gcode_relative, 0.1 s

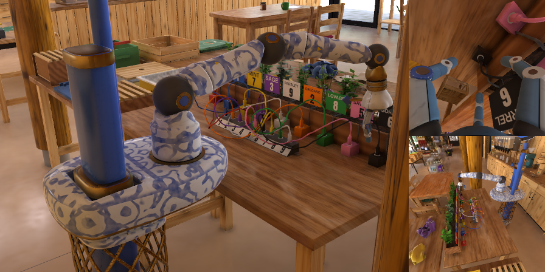R 677 -218 936, 7 -8 -99, 99 8 7, 97, tips 0 -48 146, 47 30 146, -53 38 144. Base. Camera -536 -1027 1505, 52 77 -38, 82 -57 -4

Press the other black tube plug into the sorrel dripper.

G91 G1 X-9.8 Y0.4 Z21.8 A-0.2 B1.2 C-0.2 S91.2
M100 (index) -1.0 -2.1 0.3
M100 (middle) 4.1 -7.4 1.5
